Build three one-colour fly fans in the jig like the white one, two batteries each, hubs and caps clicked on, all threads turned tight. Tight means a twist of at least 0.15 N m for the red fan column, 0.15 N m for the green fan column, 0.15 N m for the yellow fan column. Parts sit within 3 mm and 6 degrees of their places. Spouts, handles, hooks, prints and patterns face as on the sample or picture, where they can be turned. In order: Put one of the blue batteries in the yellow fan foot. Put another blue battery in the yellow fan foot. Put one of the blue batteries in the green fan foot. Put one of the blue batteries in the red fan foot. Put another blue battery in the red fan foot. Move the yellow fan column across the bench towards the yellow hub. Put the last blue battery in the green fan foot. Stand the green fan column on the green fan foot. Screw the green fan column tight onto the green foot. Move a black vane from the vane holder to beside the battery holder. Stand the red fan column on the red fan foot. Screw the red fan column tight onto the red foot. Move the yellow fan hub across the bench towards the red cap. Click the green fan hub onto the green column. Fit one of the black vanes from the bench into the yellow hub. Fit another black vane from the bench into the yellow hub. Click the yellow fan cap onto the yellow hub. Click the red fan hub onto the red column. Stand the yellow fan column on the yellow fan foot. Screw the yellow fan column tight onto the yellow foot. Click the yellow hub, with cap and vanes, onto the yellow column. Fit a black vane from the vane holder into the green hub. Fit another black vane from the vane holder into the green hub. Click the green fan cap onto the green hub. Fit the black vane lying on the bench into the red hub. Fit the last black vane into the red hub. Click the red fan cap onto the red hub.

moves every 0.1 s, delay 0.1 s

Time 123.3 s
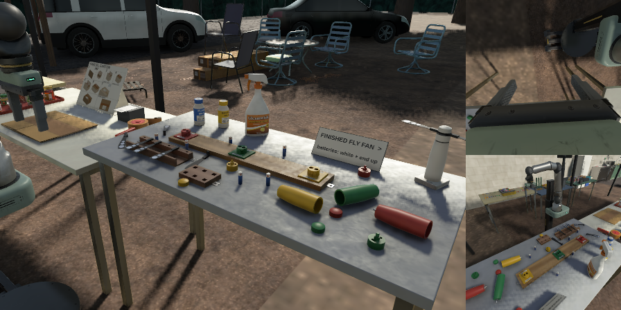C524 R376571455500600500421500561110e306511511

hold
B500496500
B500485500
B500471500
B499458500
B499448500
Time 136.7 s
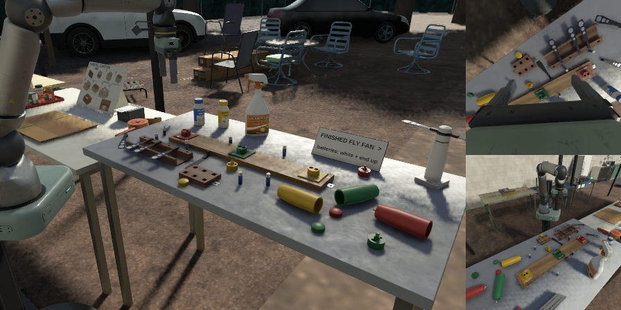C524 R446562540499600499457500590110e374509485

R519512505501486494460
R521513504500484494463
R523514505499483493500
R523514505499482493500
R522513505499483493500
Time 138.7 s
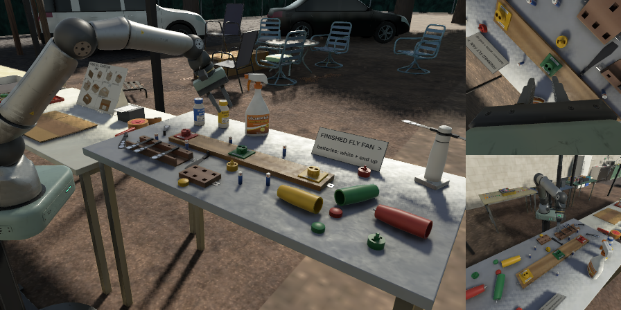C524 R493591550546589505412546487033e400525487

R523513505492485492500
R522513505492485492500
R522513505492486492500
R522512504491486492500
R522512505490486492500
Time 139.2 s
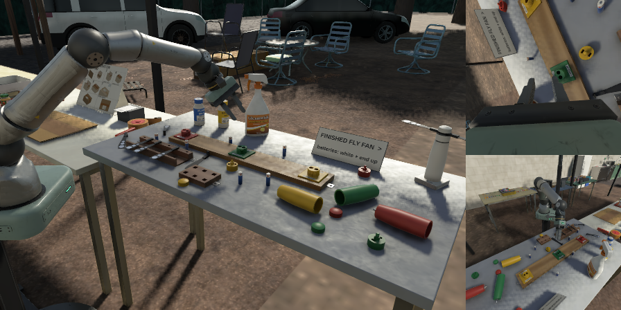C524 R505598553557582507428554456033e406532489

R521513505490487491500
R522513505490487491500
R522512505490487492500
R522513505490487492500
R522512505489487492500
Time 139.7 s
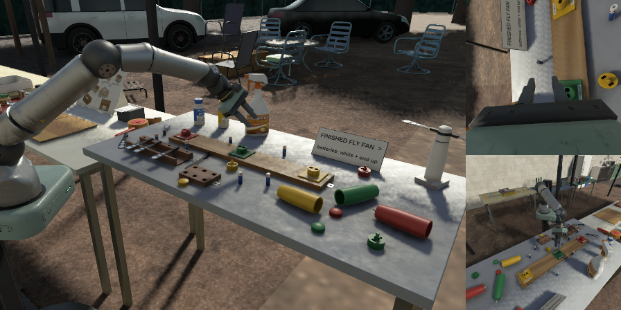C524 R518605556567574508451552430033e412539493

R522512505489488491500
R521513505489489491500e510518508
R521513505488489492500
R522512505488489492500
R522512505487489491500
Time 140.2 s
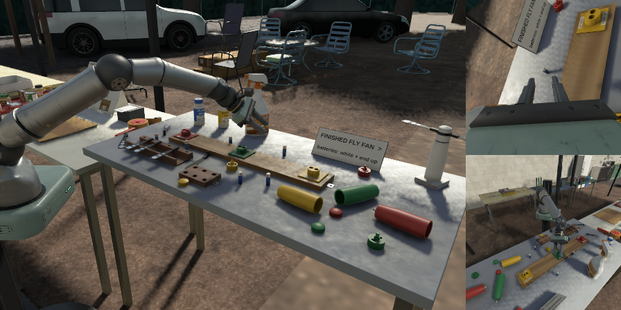C524 R530612558576565510477540412033e417549498

R522512504487489491500
R521512505487490491500
R521512505487491491500
R521512506487491492500
R521512504487492492500
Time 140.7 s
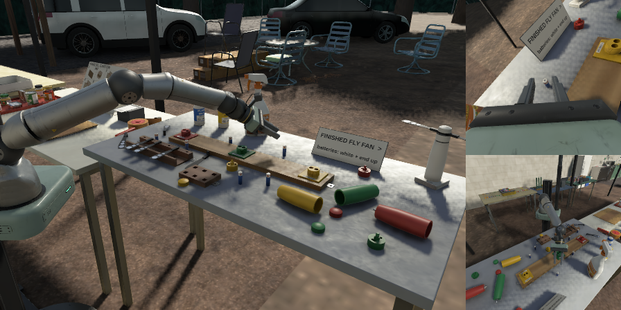C524 R541619561583554511500518402033e422561505

R517509503489493493500
R512506503492495495500
R506503502496497497500
R502502501
hold
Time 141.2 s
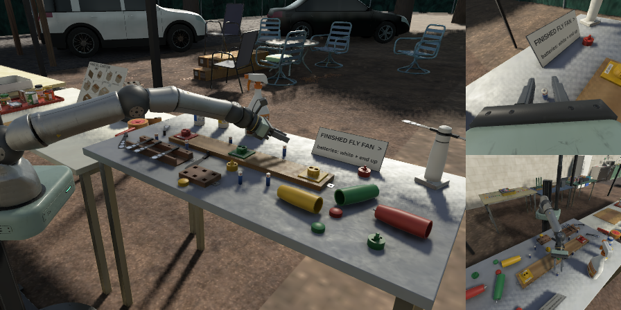C524 R549623563587547511513500401033e424572510

hold
R498510499
R496519499500501500500
R497522500
R498519500
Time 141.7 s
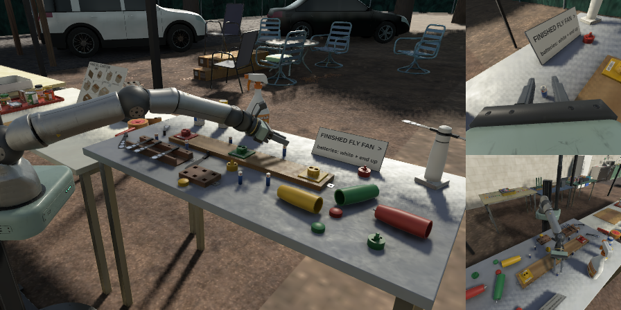C524 R549627563588547511512500401033e424573511

R499511500
hold
hold
hold
R500500500500500500476
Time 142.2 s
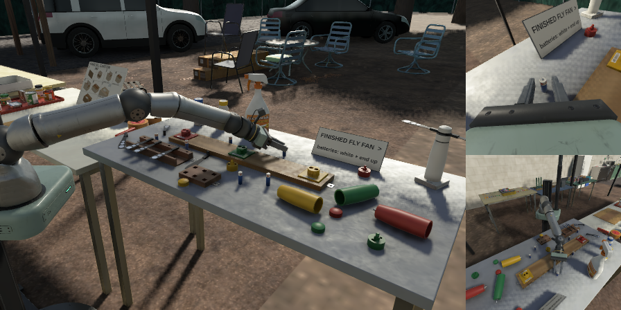C524 R548632563588547511512500401033e424575512

hold
hold
hold
R501498498
R504490490500501500497e502496490
R508481479500501500497
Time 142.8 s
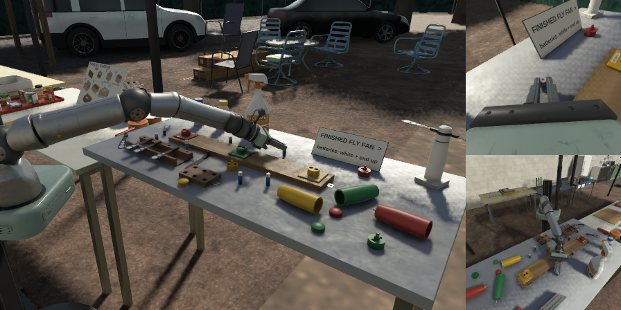C524 R548632563588547511512500401012e424575511

R514479465500502500497
R517482456500503500497
R519484451500504500497
R520483450500504500497
R520485450500504500497
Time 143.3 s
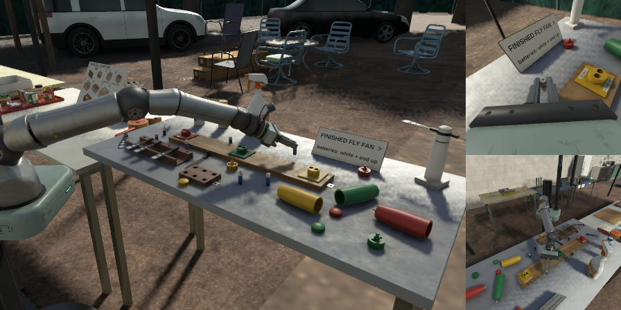C524 R556622543588547506507500400011e426571501

R519487450500504500497
R518491451500503500497
R517497454500503500497
R513506466500503500497
R507512481500501499505
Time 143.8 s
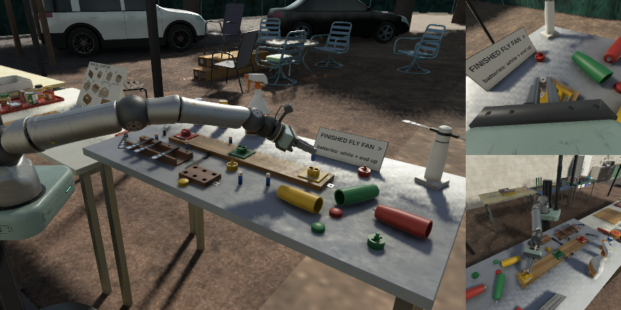C524 R566617516588547500501500400011e429576489

R503509493500500499500
R501503497
R500500500
hold
hold
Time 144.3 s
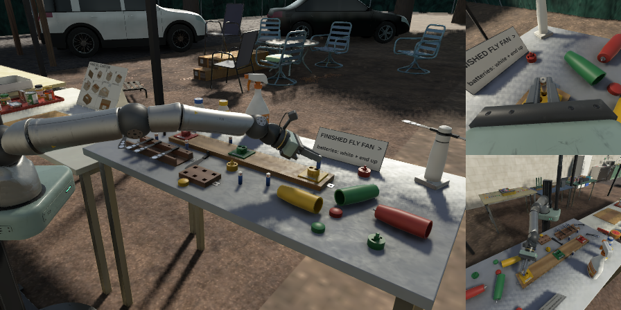C524 R568620511588547500500500400011e430580488

R498502502500500501500
R496504502
R496506501
R498506500
R500505500
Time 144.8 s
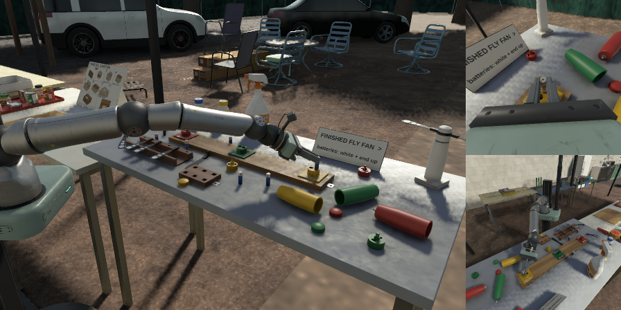C524 R567622512588547500500500400011e429578488

hold
hold
hold
R500508500
R500514500
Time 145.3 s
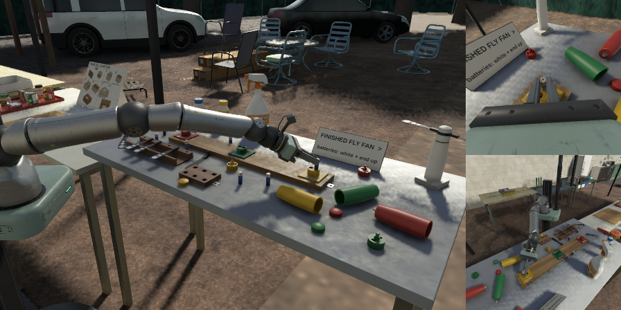C524 R567623512588547500500500400011e429579488

R500511500499500500500
hold
hold
hold
R500501501500500500522
hold
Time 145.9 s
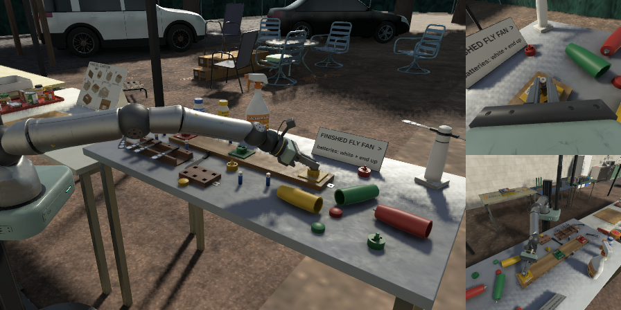C524 R567627512588547499500499400011e430580488

hold
hold
R499491499500501501500
R498476499e498488494
R491473499501505502500
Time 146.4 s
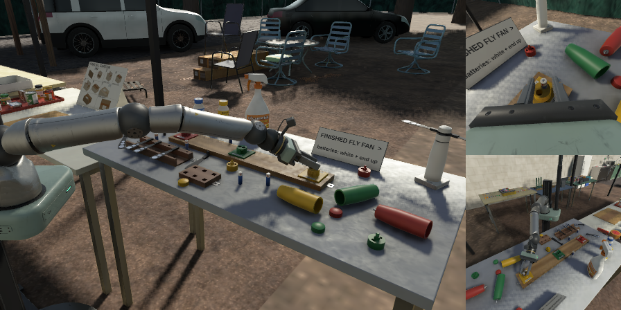C524 R567624512588548499499499400033e429580489

R479488496502512505500
R471500496502516506500
R468504494502518505500
R467505493501519504500
R467505494500519504500
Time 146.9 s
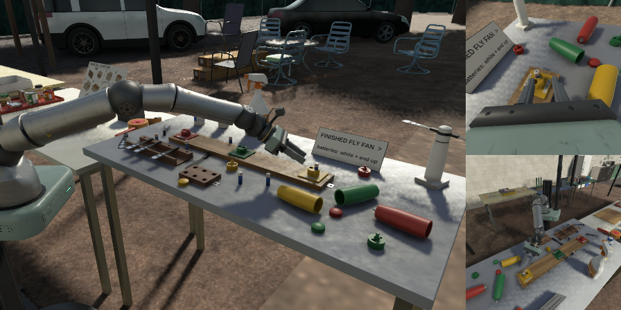C524 R553620509581555479474502403033e425564490

R467504494500519503500e494486510
R467504494500520501500
R467504494499520500500
R467504495498519499500
R470504495498517499500
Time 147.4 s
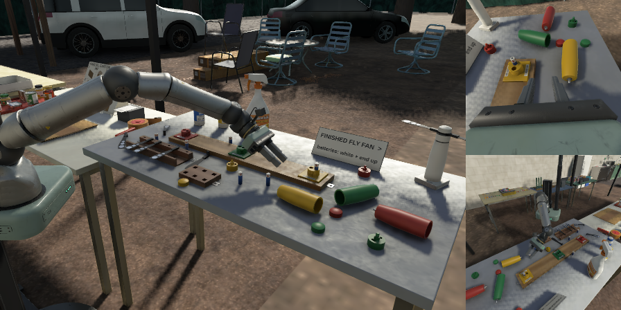C524 R535622506567556452442501419033e421556496

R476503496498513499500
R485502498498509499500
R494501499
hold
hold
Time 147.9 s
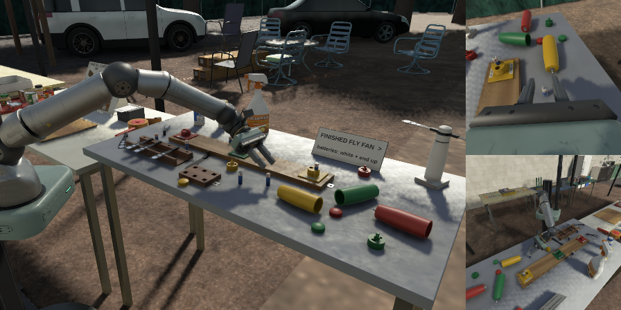C524 R527623505559553439429500430033e419554501

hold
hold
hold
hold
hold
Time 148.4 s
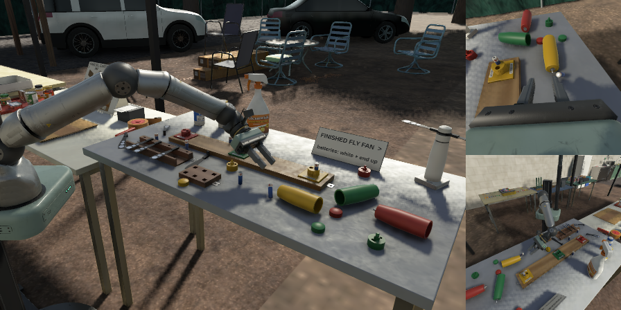C524 R527623505559553439429500430033e419554501

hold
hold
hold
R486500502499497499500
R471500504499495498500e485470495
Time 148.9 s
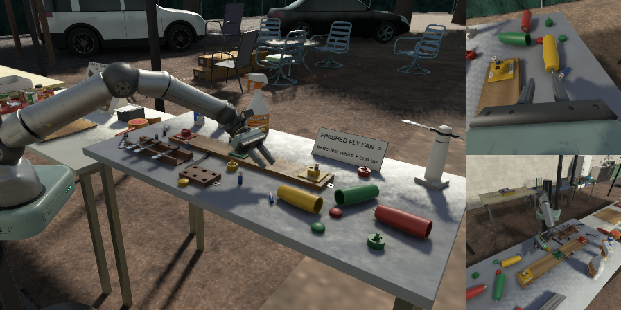C524 R526623505560553440429500430033e419554501

R461498505498493497500e480465495
R459500505497493497500e478467498
R464500505498494498500
R474500503499496498500
R487501500499498499500
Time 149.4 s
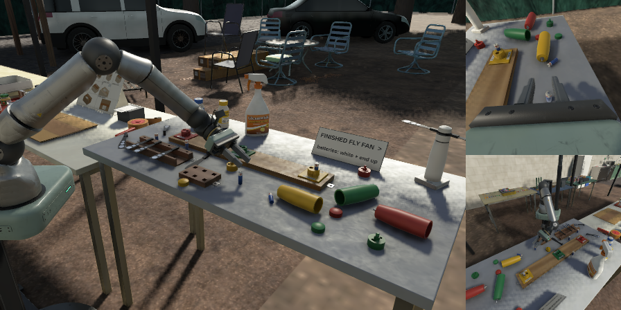C524 R506622508569548446438500421033e409538500

R496500500
hold
hold
R500511500
R500522500500501501500
R500524501
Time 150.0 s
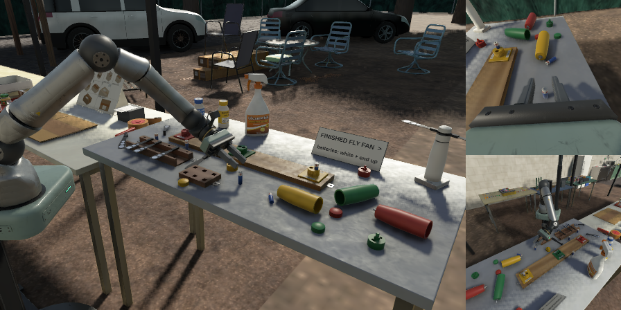C524 R504624507570547446439500421033e408536500

R500519501
R500511500
hold
hold
hold
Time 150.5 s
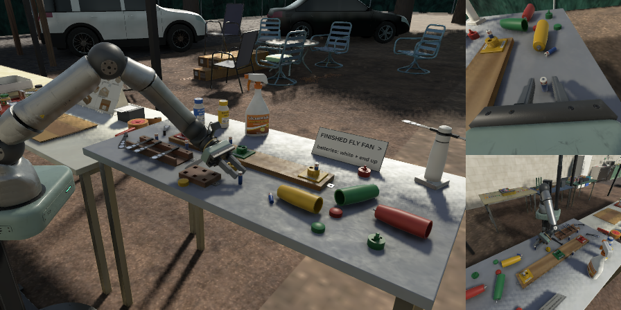C524 R504632508569547446439500421033e411541502

R500500500500500500475
hold
hold
hold
R501499500500499500500
R508491501500498500497
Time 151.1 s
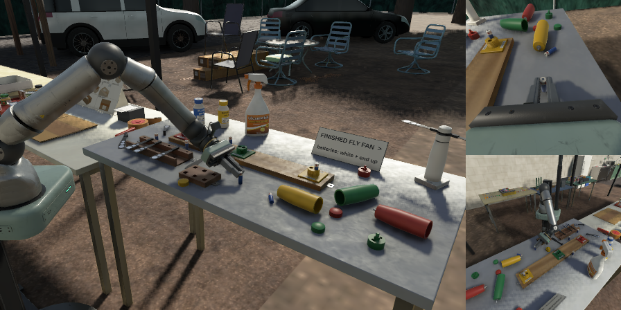C524 R504632508569547446439500421011e411541502

R518483501501496501497
R532483503501492502497
R543488505501489502505
R548490506501487501500e512514487
R548490506501487500500
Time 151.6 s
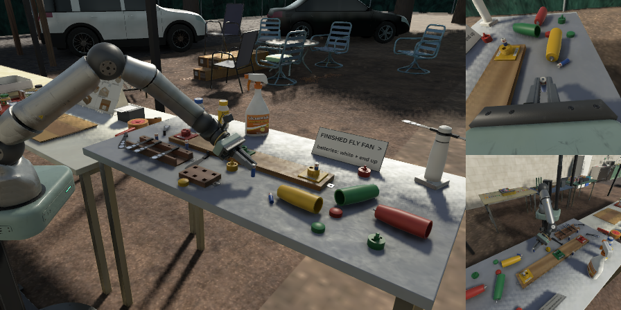C524 R517626509574550454448499415011e413542499

R548489505501487500500
R549489506501487500500
R548489505500487499500
R548489506500487498500
R547489507500487498500
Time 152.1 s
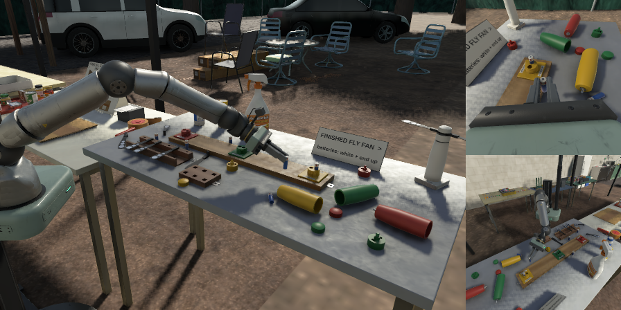C524 R544620512582551473469500405011e420553494

R543491506500488497500
R531500503499492497500
R517509501499495498500
R507508501
hold
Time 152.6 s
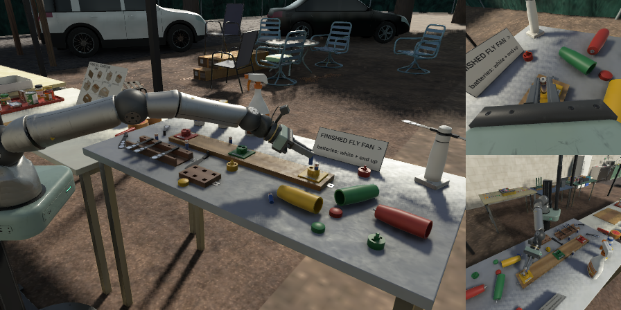C524 R562619514587548488486500401011e427572493

hold
R500505501
R500508501501500501500
R500509501
R500507500
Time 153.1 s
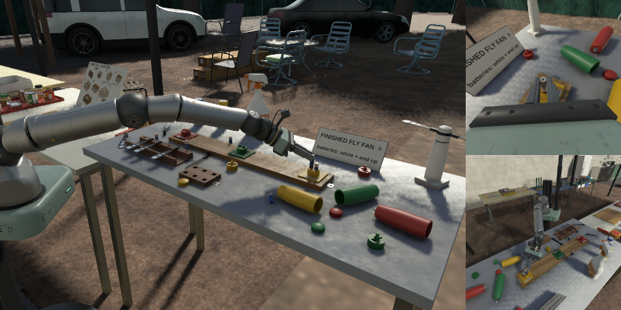C524 R563621515587548488487500401011e428574493

hold
R500502500
hold
hold
R500507500
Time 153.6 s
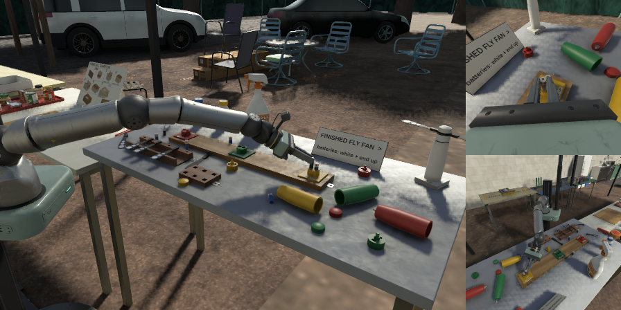C524 R563623515587548489487500401011e428575494

R500513500
R500511501
hold
hold
hold
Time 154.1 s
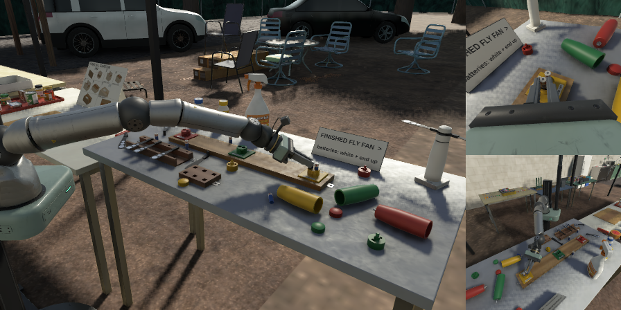C524 R563627515587548488487500401011e428577494

R500501500500500500522
hold
hold
hold
R499492500
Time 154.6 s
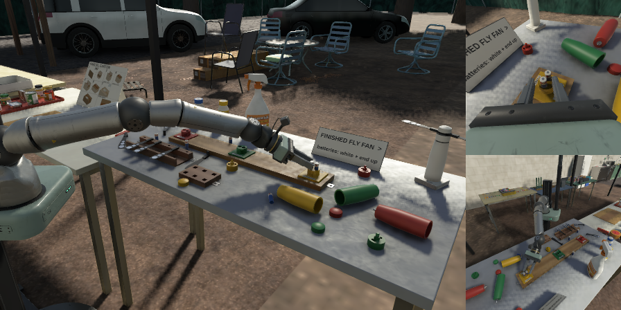C524 R563627515587548488487500401033e428577494

R498478501500500501500
R491475510500499504500
R479486524500498508500e494477498
R469497534499498511500e492476501
R465501538499498512500e493479505
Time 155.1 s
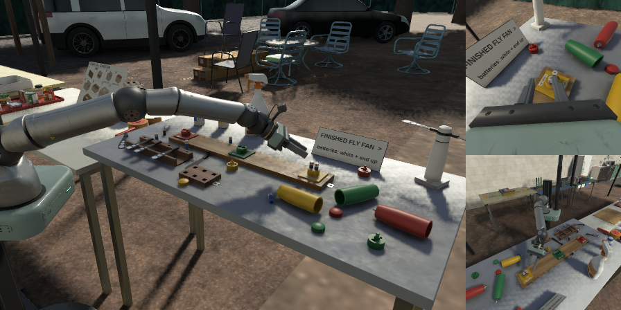C524 R557619522583555490489499401033e427569493

R464504539499497513500
R464505539500496513500
R464504539500497513500
R464503539500497513500
R464504539500496513500
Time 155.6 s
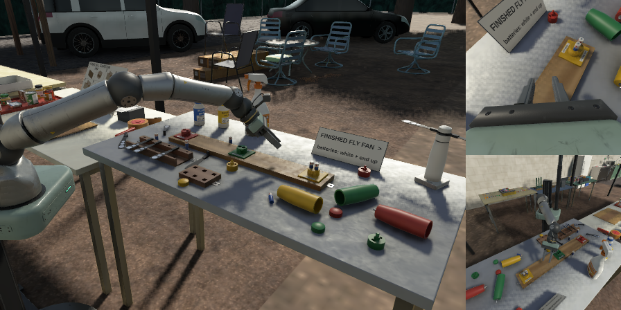C524 R537621543569572493495496400033e423560497

R464503539500496513500
R464503539500496512500
R464504539501496512500
R464503538501496513500
R464503539501496513500
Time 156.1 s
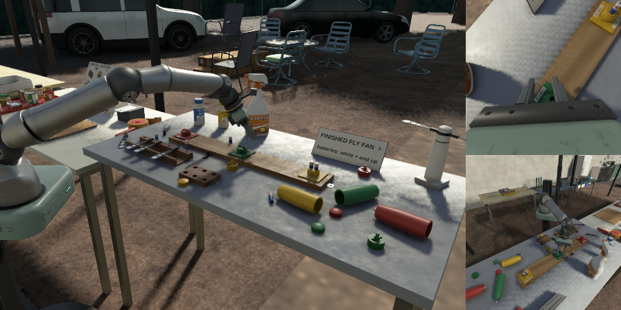C524 R517622564550586499503496400033e420558505

R464503538501496512500
R465503538501496512500
R469503533501496511500
R475502526501497508500
R484500516501498505500
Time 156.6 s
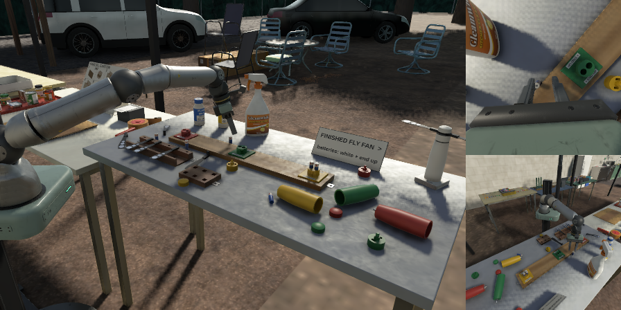C524 R498624584530595503512499401033e418562516

hold
R499501501500500501500
R500500500
hold
hold
